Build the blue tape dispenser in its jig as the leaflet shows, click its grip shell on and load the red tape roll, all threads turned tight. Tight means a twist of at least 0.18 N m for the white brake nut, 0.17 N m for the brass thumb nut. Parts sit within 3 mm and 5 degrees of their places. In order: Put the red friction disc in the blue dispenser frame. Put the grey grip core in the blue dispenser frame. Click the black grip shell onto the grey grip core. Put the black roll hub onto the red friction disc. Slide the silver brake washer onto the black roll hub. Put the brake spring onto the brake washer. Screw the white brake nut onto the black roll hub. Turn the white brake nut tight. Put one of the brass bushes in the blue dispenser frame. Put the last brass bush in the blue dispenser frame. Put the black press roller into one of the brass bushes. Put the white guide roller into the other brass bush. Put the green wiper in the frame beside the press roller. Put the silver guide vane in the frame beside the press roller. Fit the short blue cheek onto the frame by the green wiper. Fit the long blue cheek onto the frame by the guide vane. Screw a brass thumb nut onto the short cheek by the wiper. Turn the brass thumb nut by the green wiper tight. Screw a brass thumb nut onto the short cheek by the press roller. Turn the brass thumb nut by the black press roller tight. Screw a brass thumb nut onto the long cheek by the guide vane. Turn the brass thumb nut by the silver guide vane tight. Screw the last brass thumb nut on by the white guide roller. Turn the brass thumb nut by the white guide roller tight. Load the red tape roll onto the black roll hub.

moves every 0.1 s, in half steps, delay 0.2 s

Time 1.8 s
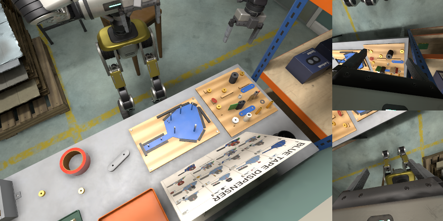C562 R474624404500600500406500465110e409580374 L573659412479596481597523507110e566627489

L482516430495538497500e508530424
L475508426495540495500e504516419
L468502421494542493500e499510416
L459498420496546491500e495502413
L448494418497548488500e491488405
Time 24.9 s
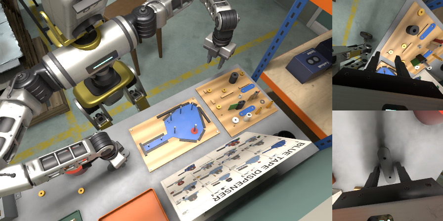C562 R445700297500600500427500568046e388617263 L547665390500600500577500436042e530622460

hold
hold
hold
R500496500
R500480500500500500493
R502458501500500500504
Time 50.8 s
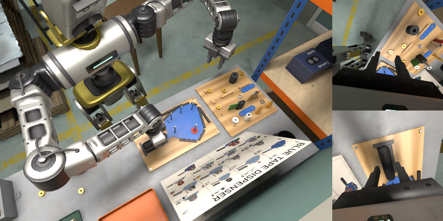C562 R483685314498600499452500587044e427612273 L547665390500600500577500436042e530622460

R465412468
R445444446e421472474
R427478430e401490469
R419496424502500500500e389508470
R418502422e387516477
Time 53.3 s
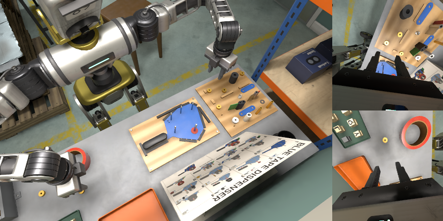C562 R422665274500600500465500594044e350612278 L545665373500600500566500425042e540622445

R500500498 L500500498 B495500438
B495501433
B495501429
R500500500 B495500426
B495500423
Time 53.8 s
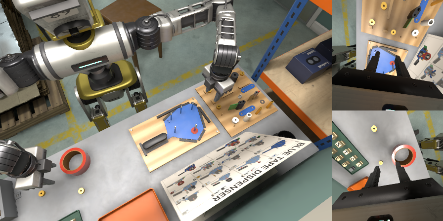C562 R397665279500600500486500599044e330612296 L539665349500600500549500413042e548622423

B495500421
B495501419
B495501419
B494500419
B494500419
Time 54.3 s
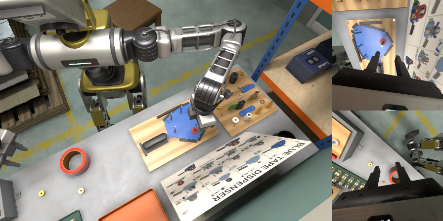C562 R363665297500600500520500598044e304612339 L520665316500600500517500401042e553622379

B494500419
B495501421
B495501425
B495500428
B495500431
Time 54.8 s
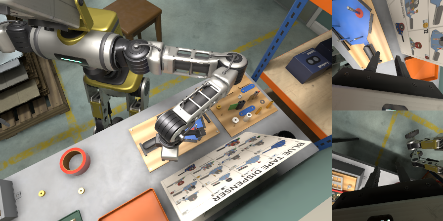C562 R340665320500600500546500589044e296612373 L497665295500600500489500401042e547622350

B496500435
B496500440
B496500446
B497501452
L502500500 B497501458
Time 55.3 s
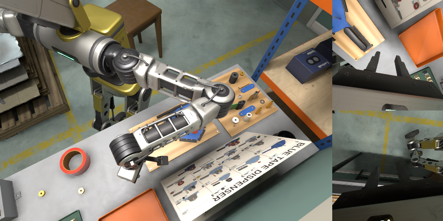C562 R325665345500600500567500574044e296612409 L471665282500600500464500407042e533622322

R501500498 B498500464
B498500471
B498500478
B499500485
R501500498 L502500501 B500500493
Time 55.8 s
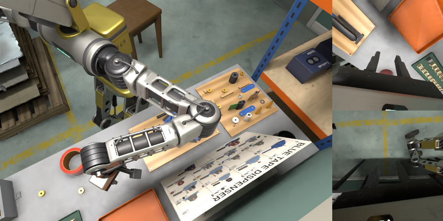C562 R320665362500600500577500564044e301612431 L455665277500600500451500413042e520622306

B496500498
B484500500
B469500500
B456500500
B447500501
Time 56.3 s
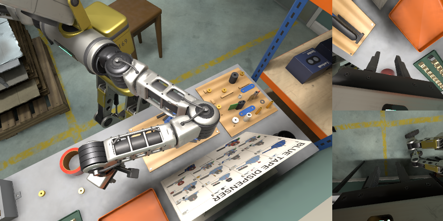C562 R324666368500600500578500562044e306612438 L458665282500600500450500414042e524622310

B444500501
B445500500
B451500500
B461500500
B474500500
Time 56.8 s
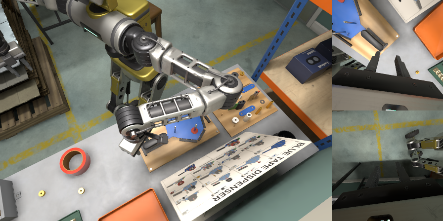C562 R344665391500600500578500563044e325612460 L477665305500600500450500413042e543622333

B489500500
B501500506
B507500517
B509500530
B512500542
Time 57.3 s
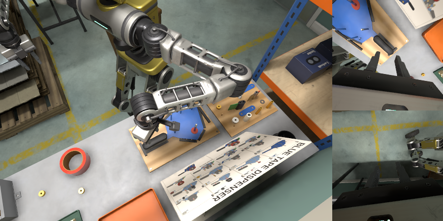C562 R348665392500600500576500564044e328612462 L483665310500600500452500412042e548622339

L502500500 B514501553
R500500498 L502500500 B516501561
R501500498 B518501567
B520501571
B520501574
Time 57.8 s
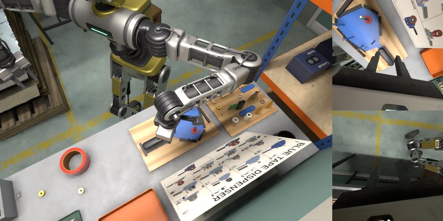C562 R353665364500600500561500579044e319612428 L503665312500600500471500404042e560622355

B520502573
B519502570
B518501564
B516501557
L500500500 B513501548
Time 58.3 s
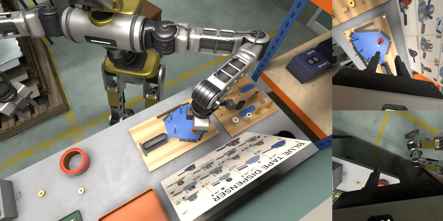C562 R369665330500600500538500593044e318612382 L527665321500600500498500400042e570622377

B510500537
L500500500 B507500524
R499500502 B503500511
R499500502 L498500499
R499498502
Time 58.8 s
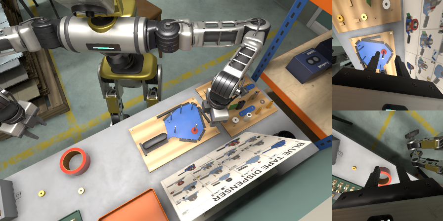C562 R378665316500600500526500597044e322612362 L537665327500600500511500401042e573622388

hold
hold
hold
L516492504500498500540
L537486509500496500540
L567488514500492500535
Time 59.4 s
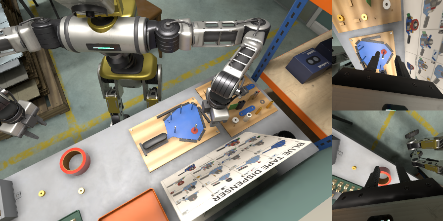C562 R378665317500600500526500597044e322612363 L537665327500600500511500401044e573622389

L594492520500488500500
L607496523500486500500
L611500522500486500500
L613500513500484498500e496504526
L612500501500482498500
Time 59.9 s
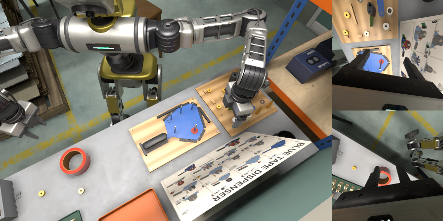C562 R378665317500600500526500597044e322612362 L560662331499600500521500402095e572620403

L610500485500482500500
L608500469501482498500
L604500455501482498500
L600504446500482498500
L597516443500484498500
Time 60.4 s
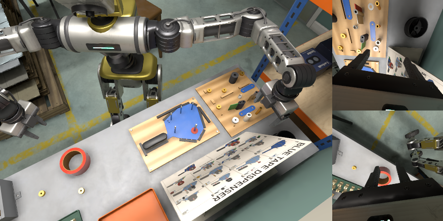C562 R378665317500600500526500597044e322612362 L590662328499600500537501407095e573621394

L589534445500486498500
L564562459499486496500
L539584474499488496500
L519576487500492498500
L506556492500494498500
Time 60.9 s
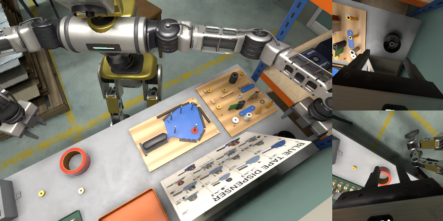C562 R378665317500600500526500597044e322612362 L612670316499600500549501413095e572623375

L501538496
L498526499
L500516498
L500508498
L500504498
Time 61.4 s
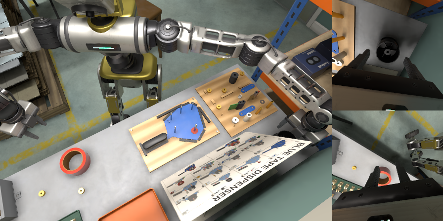C562 R378665317500600500526500597044e322612362 L614685315500600500553500415095e571626372

hold
hold
hold
L500520500
L500540500
L500544500
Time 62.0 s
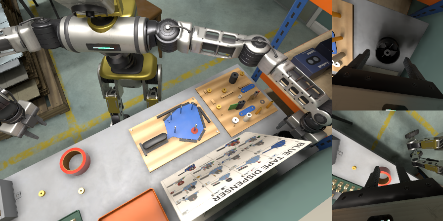C562 R378665317500600500526500597044e322612362 L614686314500600500553500415095e571626372

L500536500
L498520500
hold
hold
hold
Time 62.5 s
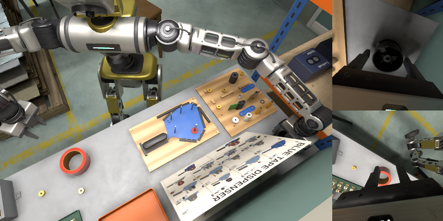C562 R378665317500600500526500597044e322612362 L614695314500600500553500415095e570628371

L500500500500502500472
hold
hold
hold
L500496500
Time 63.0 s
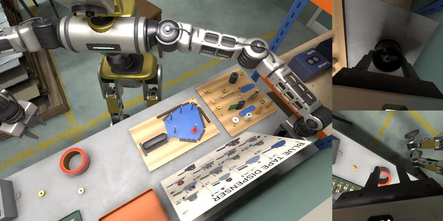C562 R378665317500600500526500597044e322612362 L614695314500600500552500415073e570628371

L500476500500498500493
L500450500
L500418500
L495394503
L473392517
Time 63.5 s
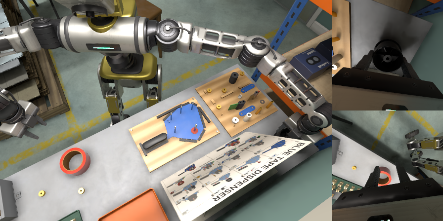C562 R378665317500600500526500597044e322612362 L614685314500600500553500415073e571626372

L450404529
L426436543
L406470555e505490594
L396490561e499496593
L392498562
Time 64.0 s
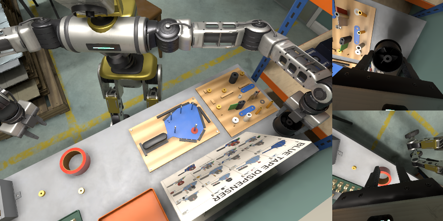C562 R378665317500600500526500597044e322612362 L599663324502600500553499415073e573621390

L391502560
L390504561
L389504557e484502560
L387502549e487506545
L381502526e497502511
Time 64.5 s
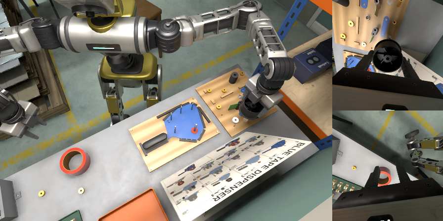C562 R378665317500600500526500597044e322612362 L569663340502600499553499415073e569620412

L378502500e509502471
L383502470
L389500445
L393502434
L396502429
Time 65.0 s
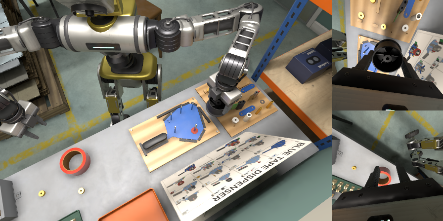C562 R378665317500600500526500597044e322611362 L538663337501600500553499415073e572620399

L398500429
L398500429
L400502430
L405504433
L425508449
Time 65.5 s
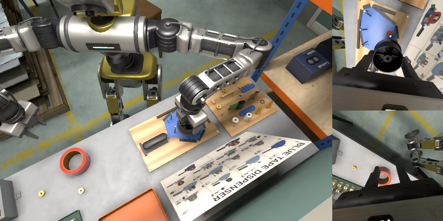C562 R378665317500600500526500597044e322611362 L510663318501600500553500415073e566624359

L450512465
L475510482
hold
hold
hold
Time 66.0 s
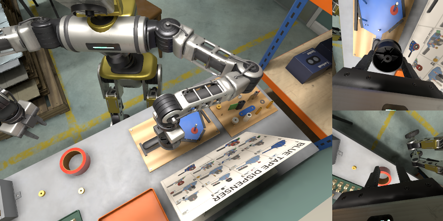C562 R378665317500600500526500597044e322611362 L497665309500600500553500415073e558626345

hold
B499500505
B499500516
B498500528
R502500500 B498500539
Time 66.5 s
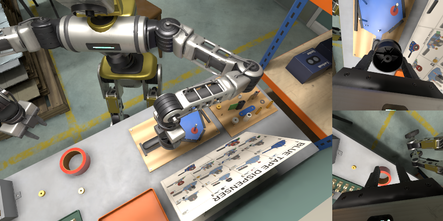C562 R380665316500600500524500597044e323611360 L500665311500600500555500416073e560626348

R502500500 L502500501 B497500549
B497500558
B496500565
R502500500 B495500570
B495499574
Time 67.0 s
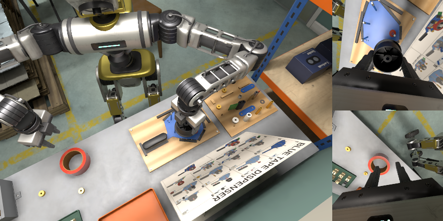C562 R399665306500600500504500600044e335611339 L518665326500600500570500429073e569626374

B496499575
B496500575
L500500500 B496500572
B496500568
B496500562
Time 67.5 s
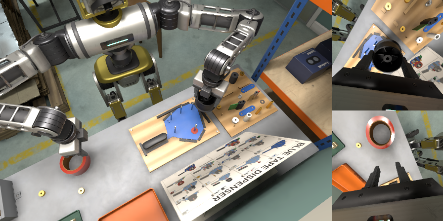C562 R429665300500600500476500597044e358611313 L537665352500600500588500452073e572626413

B496500554
B497500544
R498500500 B498500534
R498500499 B499500523
L500500498 B499500511
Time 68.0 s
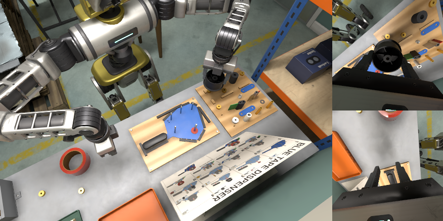C562 R448665301500600500458500591044e375611301 L545665372500600500595500469073e569626437

R498500499
hold
hold
hold
R481492499 L495492487
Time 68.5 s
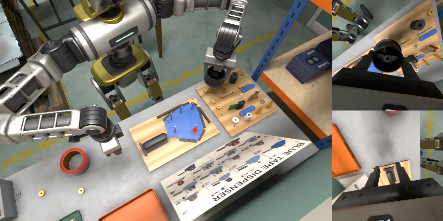C562 R451665302500600500456500590044e379611299 L546665375500600500596500472073e568626442

R458484496500502500500 L486484468500498500500
R424486492500504500500 L473486441500496500500
R396494489500506500500 L462492417500494500500
R384500488500508500500 L458498405500492502500
R380502489500508502500 L455500402499492502500e481484400
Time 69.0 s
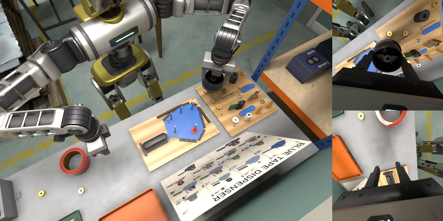C562 R439663300500600499457501590044e370613303 L542663366500600500596500474073e568625433

R382502489500508502500 L456500400496492501500e474474404
R388502489500506500500e456518548 L456500400498492500500e466480405
R415510490500504502500 L457508404498492500500
R443518496500502500500e470534547 L462516413498494500500e478500454
R473510499 L476526444498496500500e474508453
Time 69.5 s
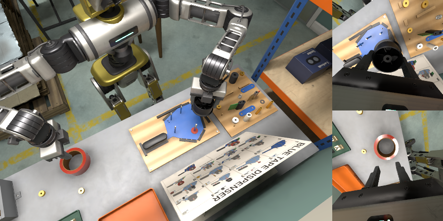C562 R406664297500600500464500593044e342624328 L528664336498600500598502482073e559622400

L489534472
L499534490
L502526500
L500514500
L500508500
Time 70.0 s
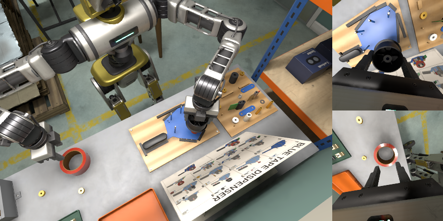C562 R402665297500600500464500593044e341627331 L524671328498600500599502484073e555625393

hold
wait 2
L500502500
L502506500
L502508500
L502508500
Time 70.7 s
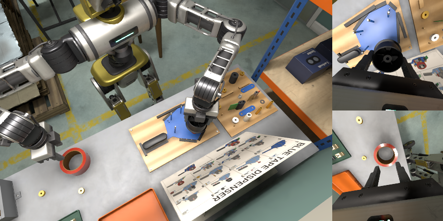C562 R402665297500600500464500593044e341627331 L524673328498600500599502484073e555626393

L500510500
L500510500
L500508500
L500506500
L500506500
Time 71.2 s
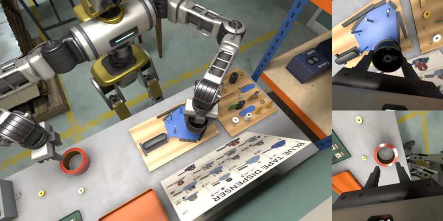C562 R402665297500600500464500593044e341627331 L525675328498600500599502484073e555627393

hold
hold
hold
L500516500
L498536500
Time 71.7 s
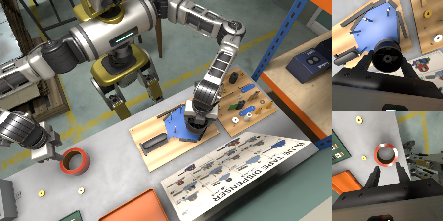C562 R402665297500600500464500593044e341627331 L525676328498600500599502484073e555628393

L498550499
L500554498
L498546500
L498534500
L500518500
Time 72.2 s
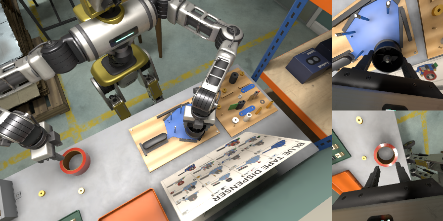C562 R402665297500600500464500593044e341627331 L524688327498600500599502484073e555633394

hold
hold
L500502500500500502510
hold
hold
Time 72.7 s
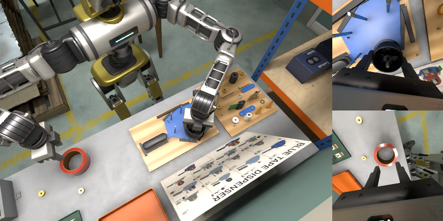C562 R402665297500600500464500593044e341627331 L524691327498600500599502483084e554635394

hold
L500486500
L500466500
L502438500e507462502
L505410503
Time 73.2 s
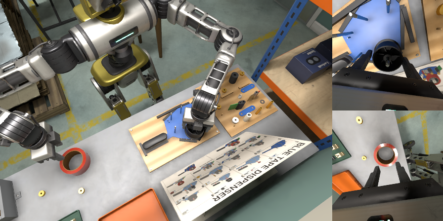C562 R402665297500600500464500593044e341627331 L524688327497600500599503484083e555634394

L526406512500496498500
L561428528500490500500
R500500500 L590458539500486500500
L604482546500484500500
L607496547502482500500
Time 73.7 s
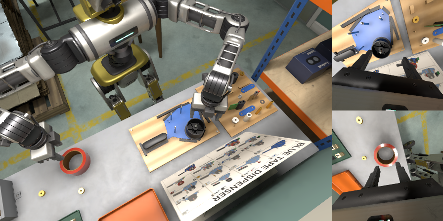C562 R402665297500600500464500593044e341627331 L534668332498600499599502489083e558625398

L607502547502480500500e523494560
L609502547501478498500
L609500549500478498500
L607502549500478498500
L607502549501478498500
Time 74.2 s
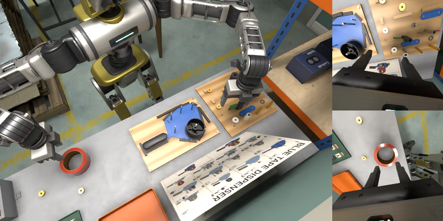C562 R402665297500600500464500593044e341627331 L567667346498600499600502509083e566623418

L607500547502478500500
L609500547502480500500
L600516545500482498500e503496514
Re500506500 L586540538500484498500
L563556528501488498500
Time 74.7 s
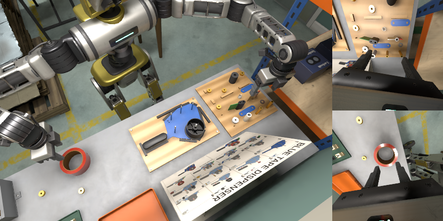C562 R402665297500600500464500593044e341627331 L596669359499600499596501529083e567623425

L528558512501492498500
L507546502
L500532500
L500520498
L500512498
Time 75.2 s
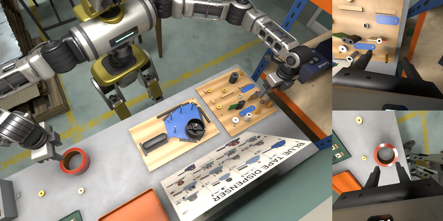C562 R402665297500600500464500593044e341628331 L605682363500600500594500535083e567628425

hold
L498502500
hold
hold
hold
L502500500500498500460
